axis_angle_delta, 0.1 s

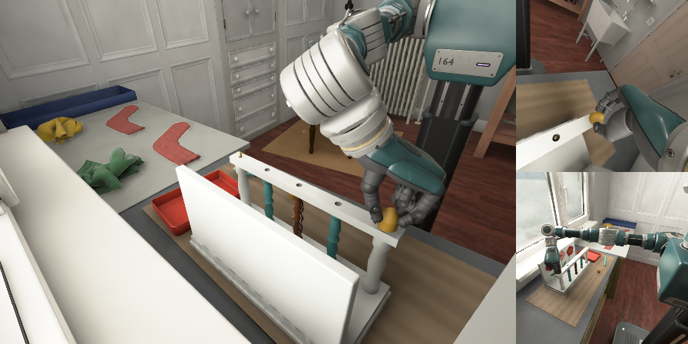R 622 64 213, -1 2 -100, -62 78 2, 18, tips 14 29 124, 24 64 126, 6 62 126, -10 42 56, -22 42 51. Base. Camera 952 134 484, -59 -59 -55, -68 73 -5

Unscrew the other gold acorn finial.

position: 0.0 0.0 -0.1; rotation: -0.70 0.13 0.70 0.7; gripper: 1.9; thumb: 0.0 -0.1 0.0; index: 0.0 0.1 0.0; middle: 0.0 0.1 0.0; ring: 0.0 0.0 0.1; little: 0.1 -0.1 0.1
base: 0.0 0.0 0.0
